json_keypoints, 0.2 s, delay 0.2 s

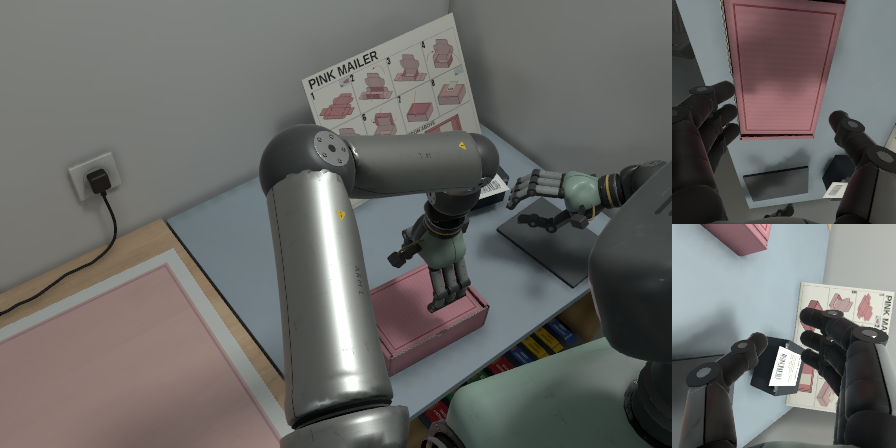R 610 -306 153, 52 68 -52, 42 33 85, 31, tips 0 -25 145, 23 23 147, 0 24 146, -23 24 146. L 526 -68 155, 11 2 -99, 98 17 11, 89, tips 0 54 145, 23 -53 146, 0 -53 147, -23 -52 147. Base. Camera -78 323 1059, 63 -24 -74, -35 -94 0
{"right": {"points": [548.6, -387.5, 215.9, 599.8, -314.4, 131.7, 621.2, -297.4, 175.1], "thumb": [0.0, -25.4, 145.0], "index": [23.0, 23.5, 146.5], "middle": [0.0, 23.6, 146.2], "ring": [-23.0, 23.7, 146.1]}, "left": {"points": [512.2, -69.8, 274.2, 579.0, -58.3, 161.1, 472.1, -77.0, 148.8], "thumb": [0.0, 54.2, 145.1], "index": [23.0, -52.8, 146.3], "middle": [0.0, -52.7, 146.6], "ring": [-23.0, -52.4, 146.6]}, "base": [0.0, 0.0, 0.000]}

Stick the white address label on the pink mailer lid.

{"right": {"points": [559.2, -389.3, 185.0, 650.4, -334.6, 123.7, 667.7, -333.2, 172.3], "thumb": [0.0, -26.1, 145.1], "index": [23.0, 24.2, 146.6], "middle": [0.0, 23.5, 146.3], "ring": [-23.0, 23.6, 146.2]}, "left": {"points": [512.4, -70.8, 273.4, 579.8, -59.0, 160.3, 471.6, -78.1, 147.9], "thumb": [0.0, 55.1, 145.0], "index": [23.0, -53.2, 146.3], "middle": [0.0, -53.4, 146.4], "ring": [-23.0, -53.3, 146.5]}}
